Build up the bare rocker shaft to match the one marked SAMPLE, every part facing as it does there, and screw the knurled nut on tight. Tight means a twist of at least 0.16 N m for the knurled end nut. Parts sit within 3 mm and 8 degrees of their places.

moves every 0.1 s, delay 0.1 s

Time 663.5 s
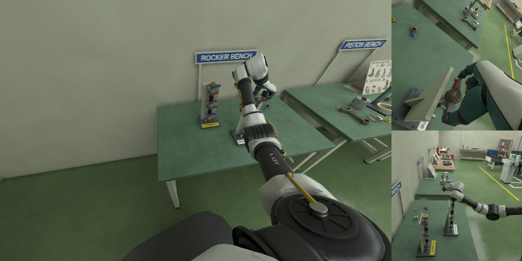C546 R589602408500600507597499524052t515501625i515591625m507545563r490543556l478541551e558591328 E474544

R502505493527499507500
R502505493527499507500
R502505494526500506500
R500509495521500505500
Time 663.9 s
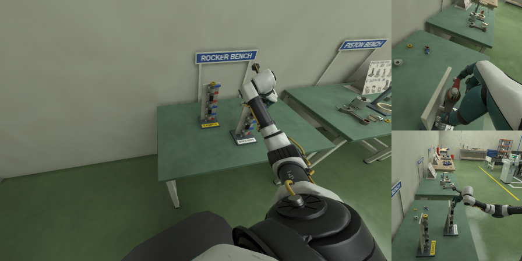C546 R590605407490588547597498524053t516500625i515590626m507546563r490543556l478541551e587601308 E474544

R499516496512499504500
R499520498
R499516499
R499509499
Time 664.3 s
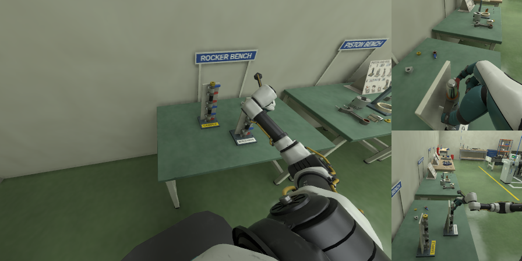C546 R589613407487582556597499525052t515501625i515591626m507546563r490543556l478541551e594601301 E474544

hold
hold
Rt501519500i501484500
Rt500508501i500493501
Rt500499500i500501500
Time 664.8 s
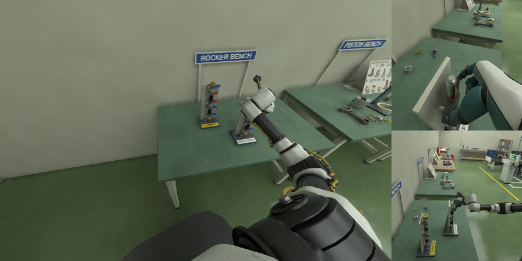C546 R589614407487582556597499525052t515501625i515591625m507546563r490543556l478541551e594601301 E474544

Rt500497500i500503500
Rt500495500i500504500
Rt500491499i500509499m500499504r500499502l500499501
Rt500494500m500498507r500498506l501498505
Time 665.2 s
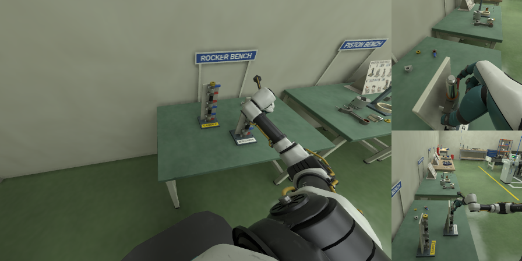C546 R589614407487582556597499524058t515497625i515595626m507546563r490543556l478541551e594601301 E474544

Rm500498507r500499505l500499504
Ri500501500m500499507r500499503l500499503
Rr500500502l500500502
Rm500500503r500500502
